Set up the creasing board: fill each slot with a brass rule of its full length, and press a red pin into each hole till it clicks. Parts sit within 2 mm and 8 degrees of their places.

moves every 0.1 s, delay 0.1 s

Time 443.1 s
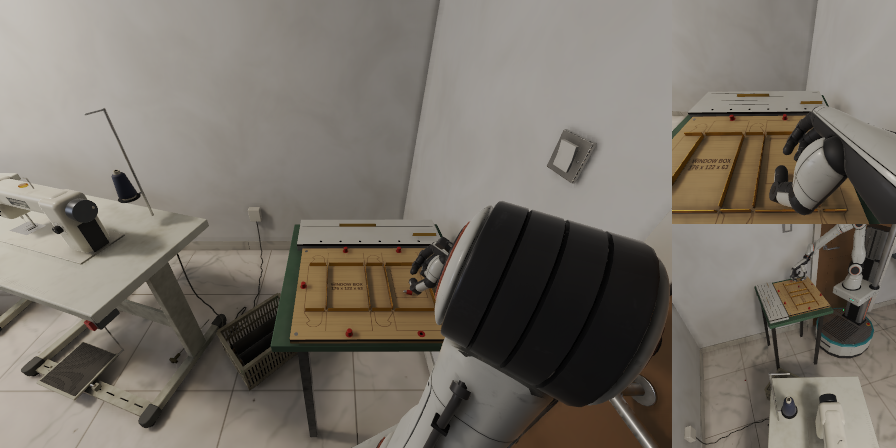C536 R551651391446583511528506596011t524544655i525590656m509562606r486557594l470555584e530538283 E477536

R499515499
R499515499
R500511500
R500506500
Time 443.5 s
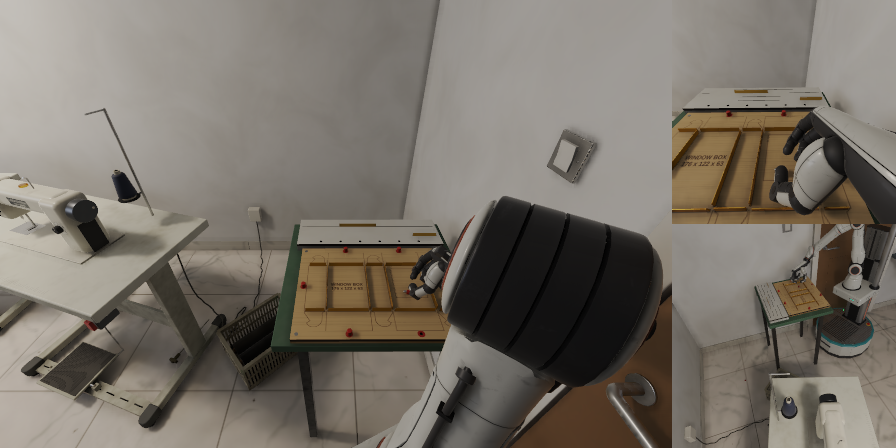C536 R551658391446583511528506596011t524544655i525590656m509562606r486557594l470555584e533539287 E477536

R500503499
hold
hold
hold
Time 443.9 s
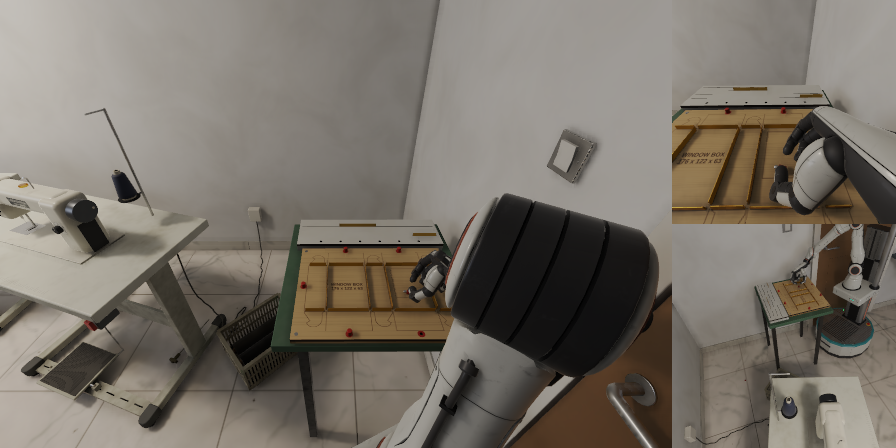C536 R551659391446583511529506596011t524544655i525590656m509562606r486557594l470555584e533539287 E477536

R499500500
R499503500500499500500
R500505499
R500505499
R500505499
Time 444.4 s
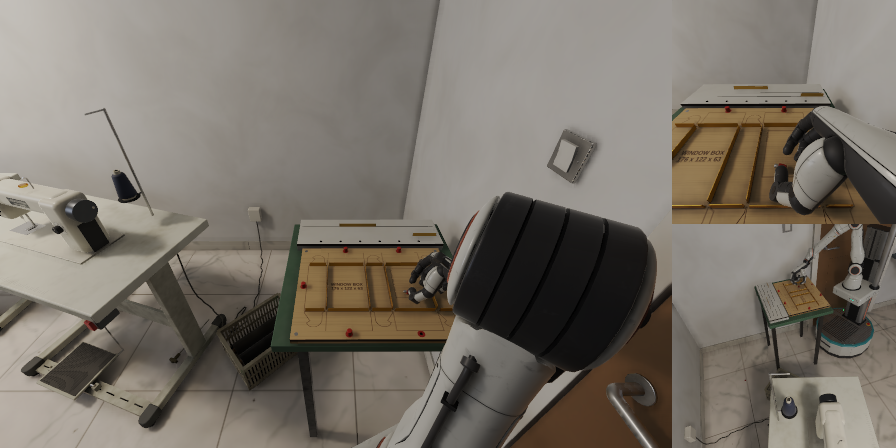C536 R551661390446583511528506596011t524544655i525590656m509562606r486557594l470555584e534539288 E477536

R500505500
R500506500
R499505500
R499505499
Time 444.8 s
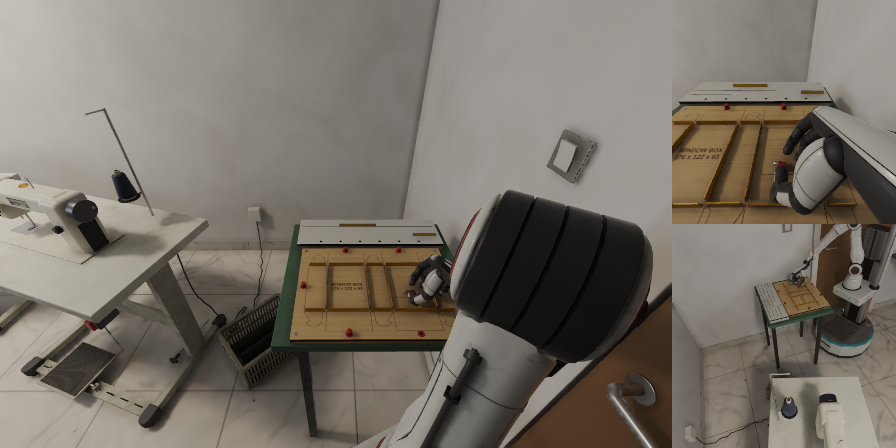C536 R551664390446583511528506596011t524544655i525590656m509562606r486557594l470555584e535540290 E477536

R500504499
R500499500
R499499499
hold
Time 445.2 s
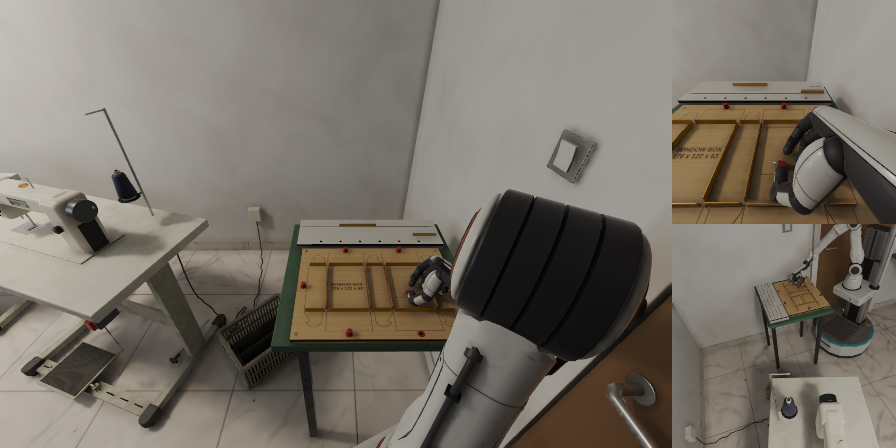C536 R551664391446584511528505596011t524544655i525590656m509562606r486557594l470555584e535540290 E477536

hold
hold
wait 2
R499499500498500494500
R498498500495499488500
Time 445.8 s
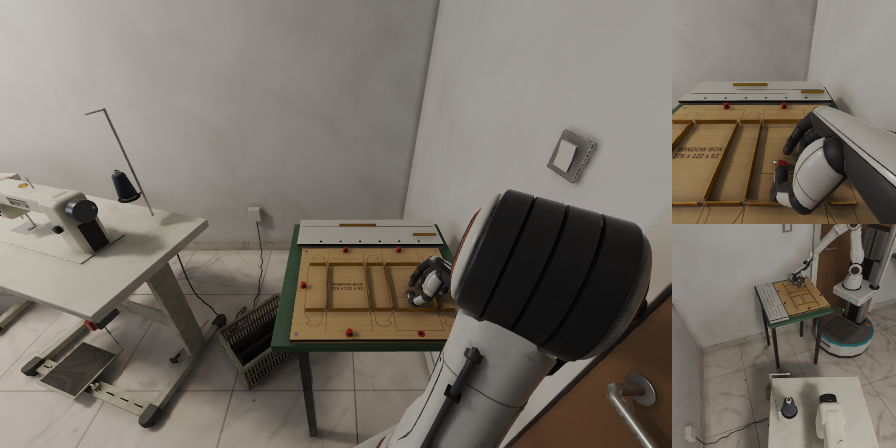C536 R551664390447584510528506596011t524544655i525590656m509562606r486557594l470555584e534540289 E477536

R497498500494499485500
R498499500495499484500
R499500500497499489500
R500502500499500495500
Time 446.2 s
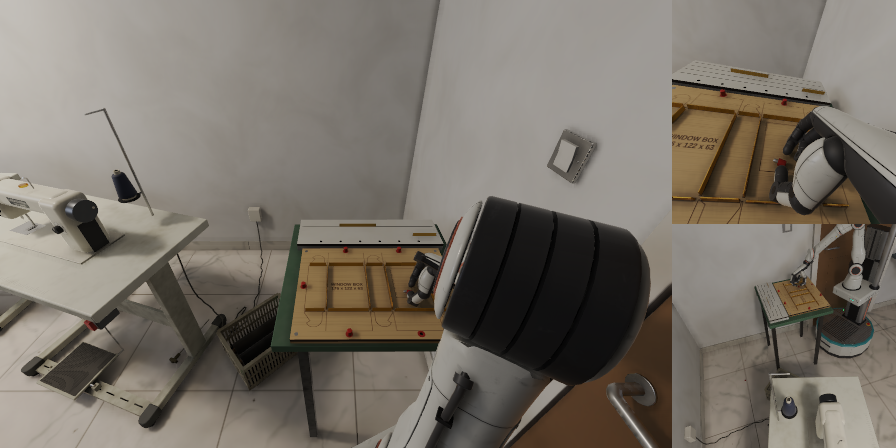C536 R551664390466594503528507596011t524544655i525590656m509562606r486557594l470555584e529538284 E477536

R500503500
R500503500
R500502500
R500502500
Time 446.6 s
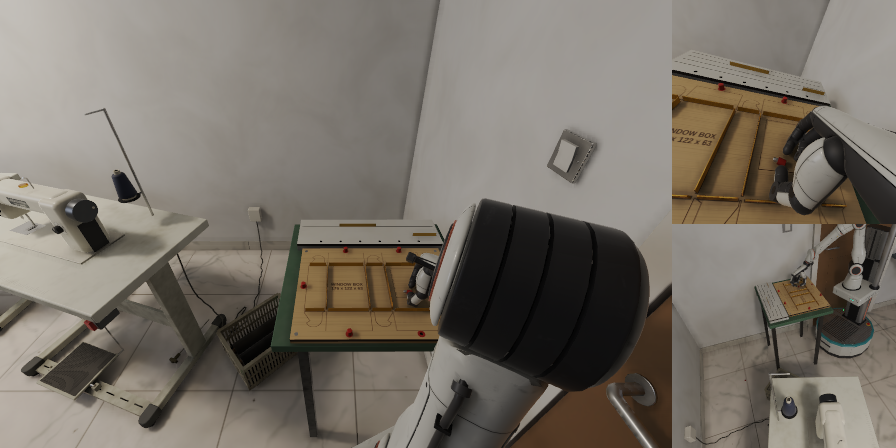C536 R552666390468595502528507596011t524544655i525590656m509562606r486557594l470555584e529538285 E477536

R499502500
R499503499
R500503499
R500502500
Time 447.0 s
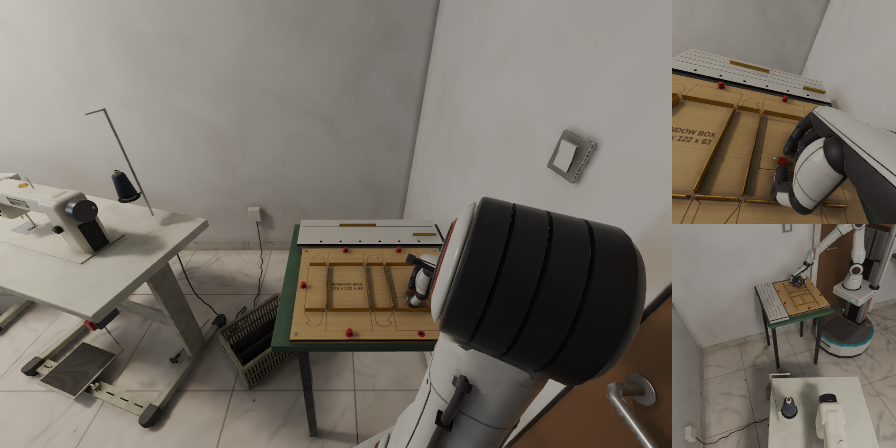C536 R552667390468595503528507596010t525544655i525590656m509562606r486557594l470555584e530538286 E477536

R500499499
hold
hold
hold
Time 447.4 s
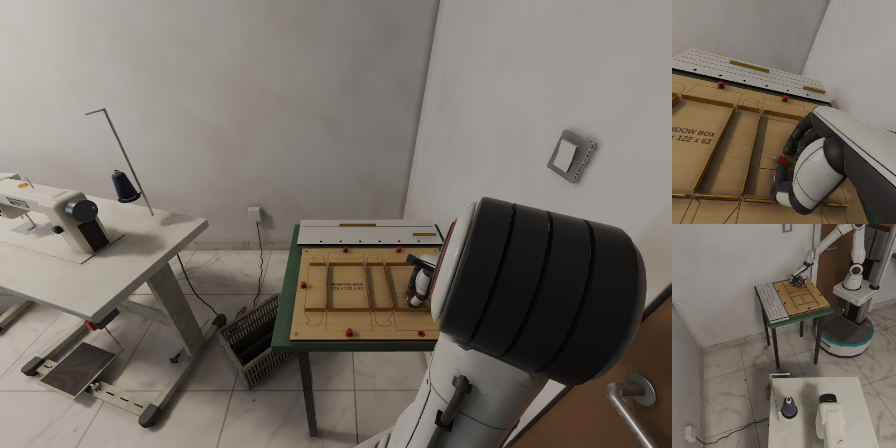C536 R552667390468595503528507596010t525544655i525590656m509562606r486557594l470555584e530538285 E477536

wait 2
Rt499505500i500495501
Rt500505500
Ri500495500
Rt500503500i501494500
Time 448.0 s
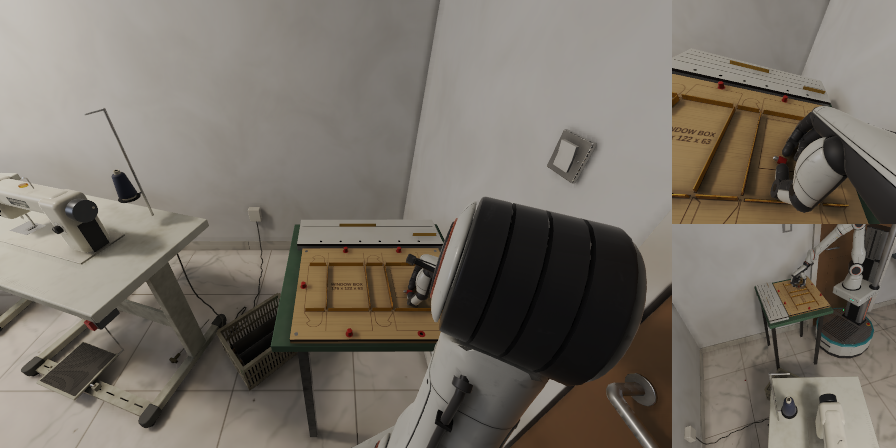C536 R552667390468595503528507596003t524548655i525585657m509561605r486557594l470555584e530538285 E477536

Ri501494500
Rt500503500i501495500
Rt500499499i500499499
Rt500501498i500498498m500500498r500500498l500500499
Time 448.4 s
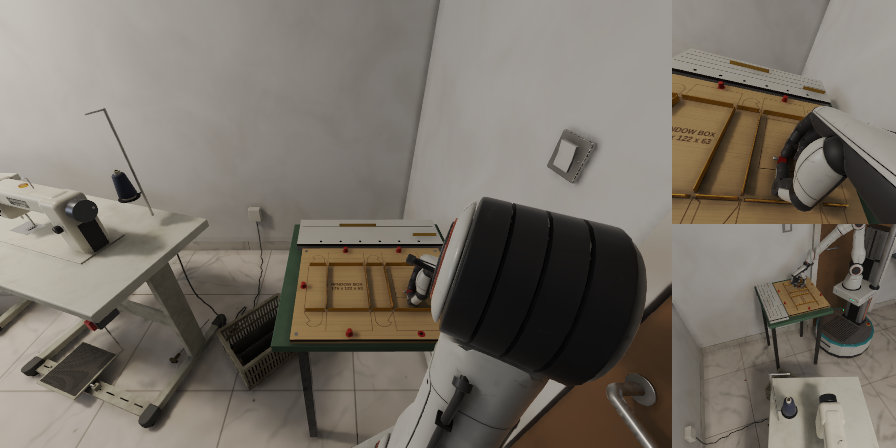C536 R552667390468595503528507596000t524550655i526581657m509561605r486557594l470555584e530538285 E477536

Rt500503498i500496498m500499495r500500496l501500496
Rt501503499r500500496
R500499500t501504499m500500495r500500496l501501496
R500497500m500500495r500500496l501501496
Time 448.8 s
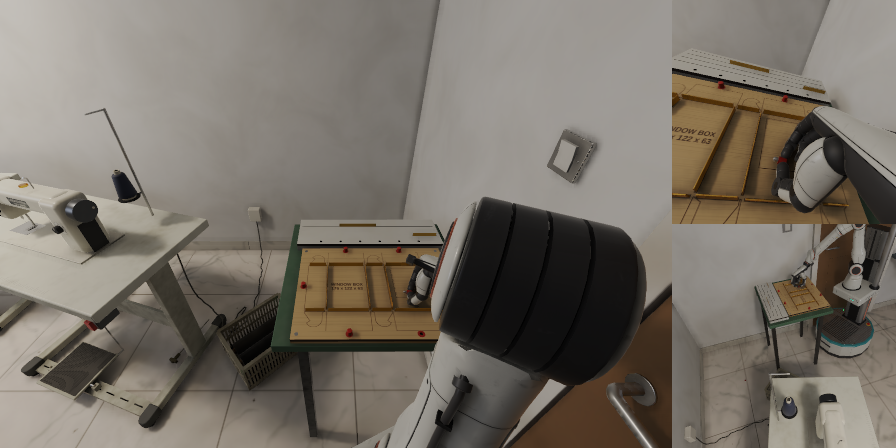C536 R552667390468595503528507596000t524550654i526580657m509561600r486557589l470556580e530538286 E477536

R500495500i501497499r500501496
R500492500m500500496r500501496l500501497
R499490500
R500487499i500496498m500501497r500501497l500501498
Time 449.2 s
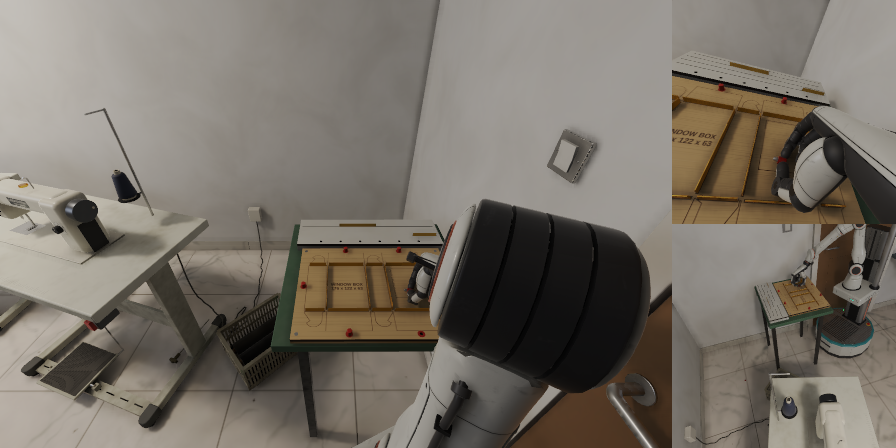C536 R552665390468595503528507596000t524550654i526580657m509561595r486557585l470557577e529538284 E477536

R500484499
R500482500m500502498r500502498l500501498
R499486500
R500494499
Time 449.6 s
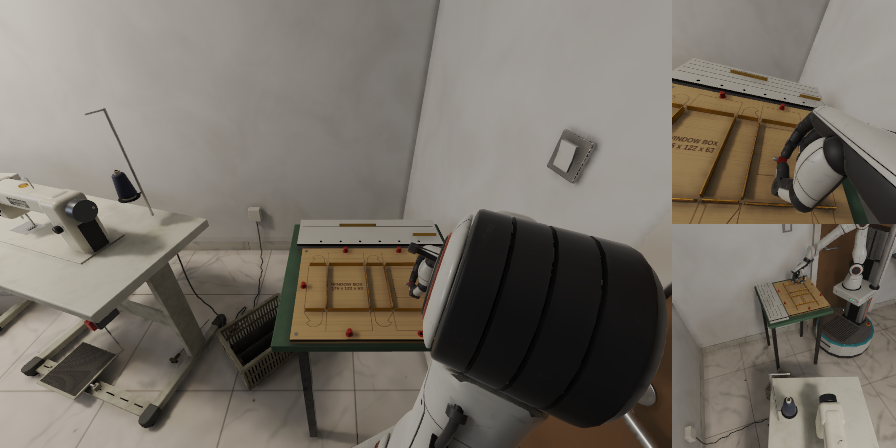C536 R552657390469595503528507596000t524550654i526580657m509563592r486559582l469558574e526538280 E477536

Rm500500499r499501499
hold
hold
R501493501500500498500
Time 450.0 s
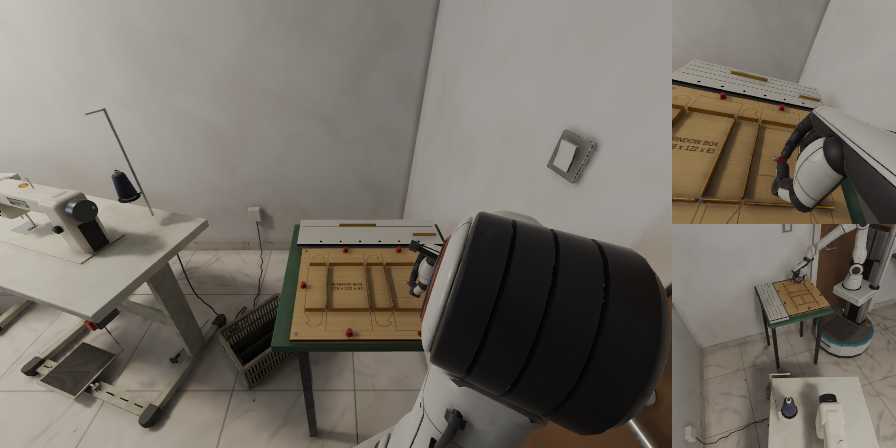C536 R552657390468595503528507596000t524550654i526580657m509563591r486560582l469558574e526538279 E477536

R503487501499500495500
R506484501498500491500
R509485502497499487500
R511490504497499484500
